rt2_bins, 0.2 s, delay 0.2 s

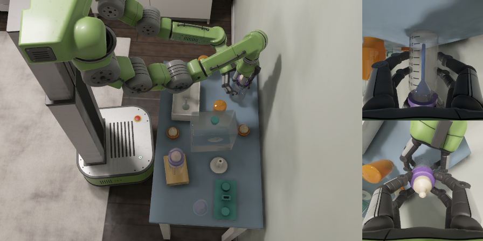R 658 -75 146, 2 -2 -100, 76 65 1, 38, tips 21 -25 146, 18 29 147, -18 24 147, -18 -25 146. L 654 -73 61, 33 -82 -46, 93 37 0, 51, tips 19 35 145, 18 -32 145, -18 -30 145, -18 32 146. Base. Camera 286 -808 1407, 6 41 -91, 99 -12 1

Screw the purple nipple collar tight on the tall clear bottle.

0 128 128 128 128 128 128 209 127 130 127 128 126 126 128 126 126 128 130 126 128 128 129 128 128 128 141 128 136 129 128 117 130 128 118 130 128 139 130 128 128 128
